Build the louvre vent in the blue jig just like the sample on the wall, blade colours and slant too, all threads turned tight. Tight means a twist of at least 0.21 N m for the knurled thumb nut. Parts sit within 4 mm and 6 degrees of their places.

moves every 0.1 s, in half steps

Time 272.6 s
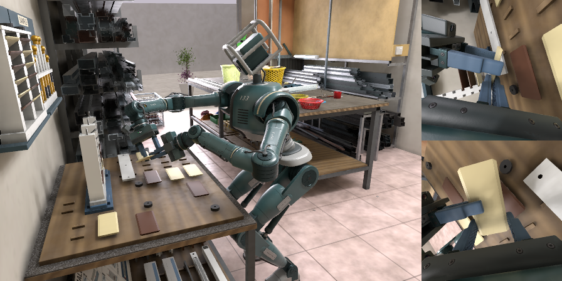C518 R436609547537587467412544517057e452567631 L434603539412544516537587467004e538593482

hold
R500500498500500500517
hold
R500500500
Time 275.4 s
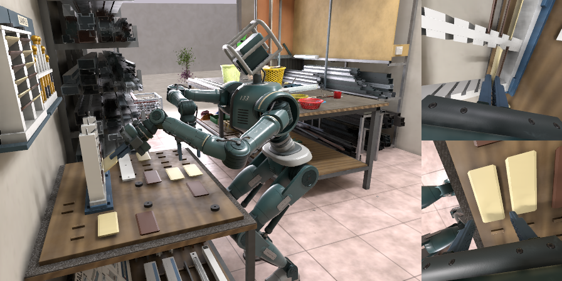C518 R472617561500600501406500466070e452556633 L407591503423557472553582520004e516586492

R502564500 L477514495500500498500
R500556500 L477518493
R498538500 L472520490
R500520500 L466526489e486498514
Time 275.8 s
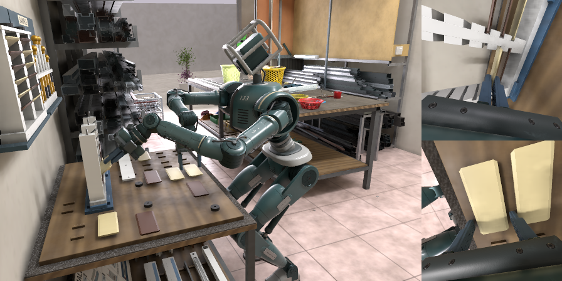C518 R472627561500600501406500466070e452562632 L402595502423558472554582520004e513586495

R500506500500502500475 L464528487
L470522490
R500500500 L479516493
L489508496
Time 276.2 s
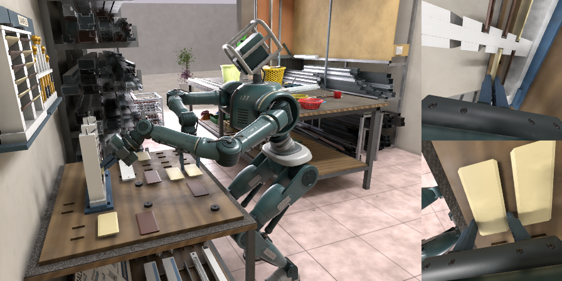C518 R472628561500600501406500467057e452562632 L396599500423558472554582520004e509586498

hold
hold
hold
L500500500500500500510
L500500500500500500509
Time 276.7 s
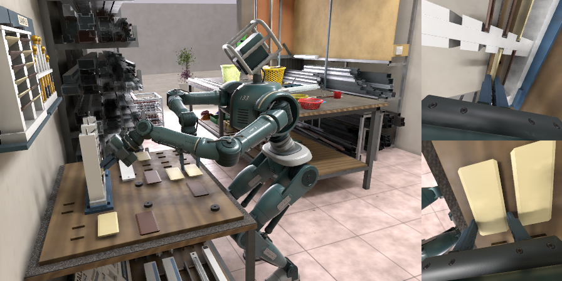C518 R472628561500600501406500467057e452562632 L396599500423558472554582520007e509586498

hold
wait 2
L502500502
R500496500 L504498501
R500478500 L517488506
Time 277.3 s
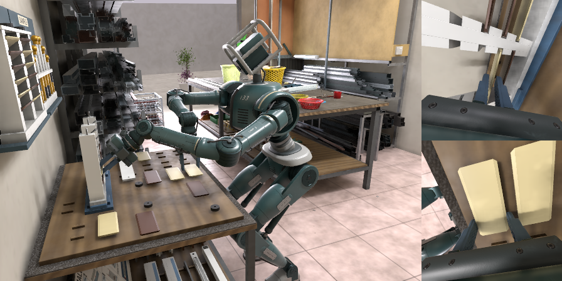C518 R472628561500600501406500467057e452562632 L396599500423558472554582519013e509586498

R497458505498500498500 L536476513500502500509
R480444531493508493500 L566468523496510503500
R460442556490516487500 L592472531491518507500
R429442555487524482500 L611482538485530510500
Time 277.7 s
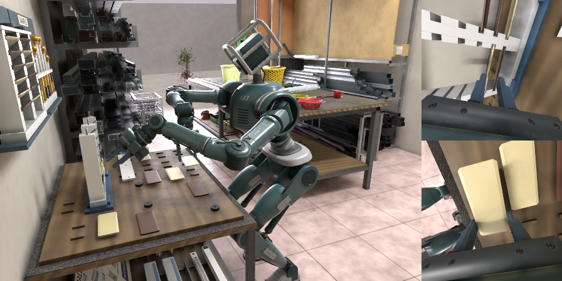C518 R468617567504600496404503472057e449559642 L409594504420555476553584514022e519588491

R409446530485528478500 L622496543480538513500e619508432
R403456476482532476500 L627504542478544513500e634496436
R414464426482532476500 L628508544478546513500e640486447
R439476386483530478500 L629508540476548516500e651472457
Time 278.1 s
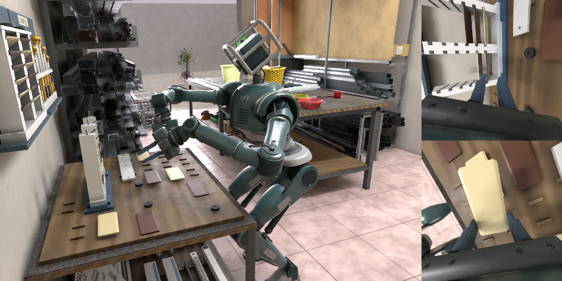C518 R449608564519597483402517492057e448560648 L434594513411544492545588486022e545588478

R462488368481528481500 L623510536476548516500e651454470
R487500360483528480500 L592510523479540511500
R504506364483528480500 L554510510487528508500
R512512391488522486500 L523508503493516505500
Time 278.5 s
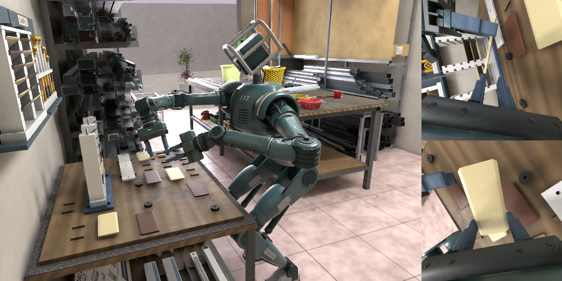C518 R445607537528590467406532509057e454564625 L454596518408536511530588463022e569579474

R514508427491514491500 L508504501
R511506462493508497500
hold
R502500498500500500500
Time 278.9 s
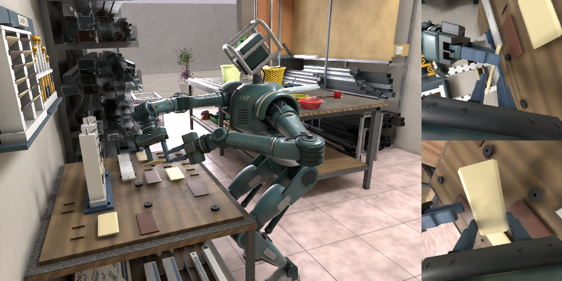C518 R446608527529587461408536514057e458566619 L455597518408536514528588461022e571579474

hold
L500500498
hold
hold
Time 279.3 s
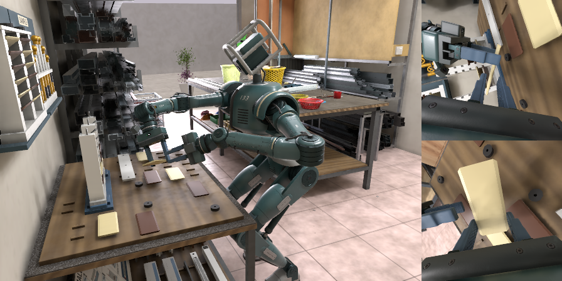C518 R446608527529588461408536513057e458565618 L455597518408536514528588461022e571579474

L482508503500500498500
L465518507
L455522509500502498500
L458518506500502500478
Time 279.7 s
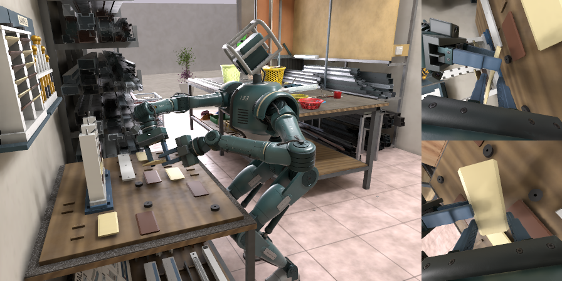C518 R446608527529588461408536513057e458565618 L448600519408537514529587460022e565583474

R500500500 L472510504500500500500
hold
hold
hold
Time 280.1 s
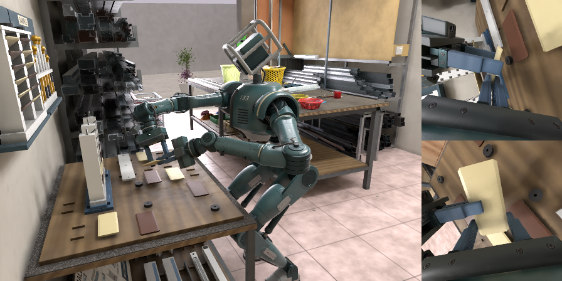C518 R446608527529588461408536513057e458565618 L445601519408537514529587460004e561585475

hold
R500500500500500500517
hold
hold
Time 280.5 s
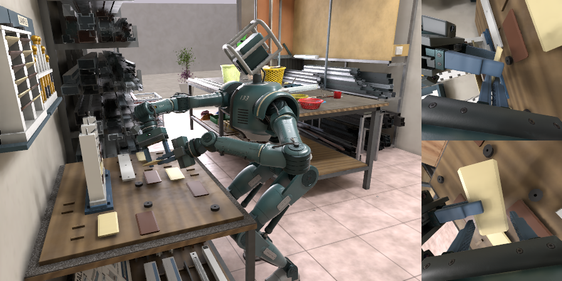C518 R446608527529588461408536513074e458565618 L445601519408537514529587460004e561585475

hold
hold
R500498500
R498496502
R493480509
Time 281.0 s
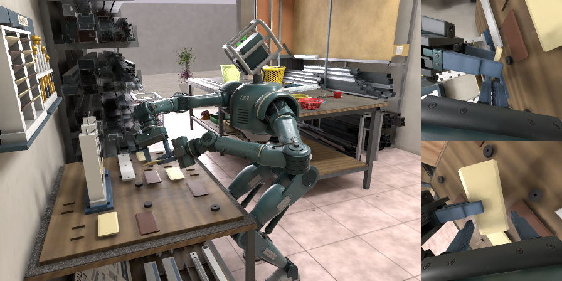C518 R446607527529588461408536513074e458565618 L445601519408537514529587460004e561585475

R487464522500498502500 L498498498
R484460555507488509500 L490490485504492497500
R483470589515476518500 L477482469507484495500
R489492619522464527500 L454466448515470492500
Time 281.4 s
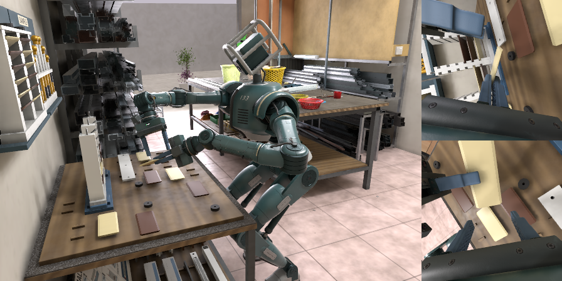C518 R443600541525592470404527505074e455560625 L442598515408539508534588466004e559585475

R502516625527454534500 L432454435521458489500e427500509
R531542588530448538500 L414448438526452486500
R554558538530450538500 L404448452526450486500
R554554498524460529500 L397454473526450486500
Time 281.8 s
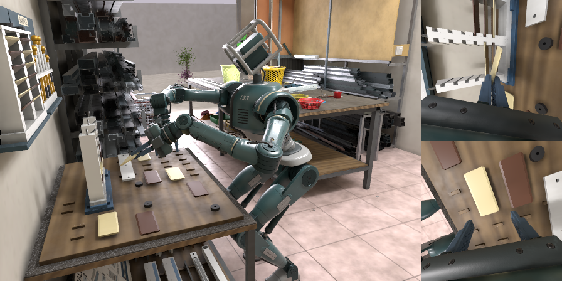C518 R450609556505600495404504474074e451557634 L424588503413548486549587496004e539585479

R538536482517474518500 L400460493524452486500
R518516485507488509500 L420470508519462489500e389470559
R507504493 L449482512511476492500
R502500498500500500500 L475492506504488497500
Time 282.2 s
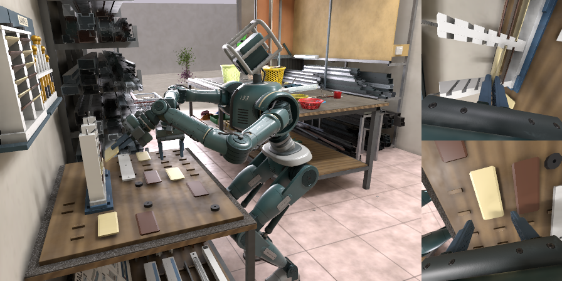C518 R454612553499600500406499466074e454556628 L409582504422557473553582519004e517581490

hold
R500500500
L500498500500500500500
hold
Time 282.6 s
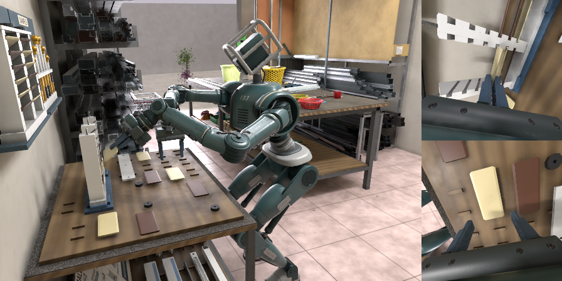C518 R454612553499600500406500466074e454556628 L409582504422557472553582519004e515580491

R500502500 L498500500
R500518500 L494504499
R498540500 L487508496502502500500
R498558500 L481512495502502498500
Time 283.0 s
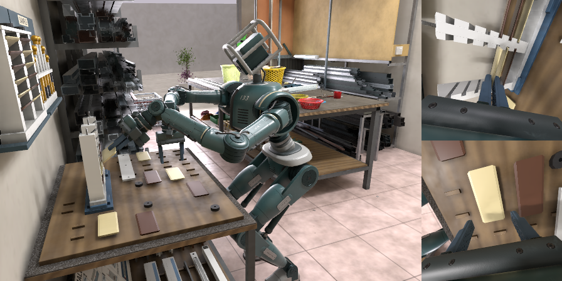C518 R453617553500600500406500466074e454558628 L407583503422557473554582520004e515580492

R498564500502500498500 L477514493
R498556500 L475518494
R498540500500500500500 L472522490
R500520500 L466526489
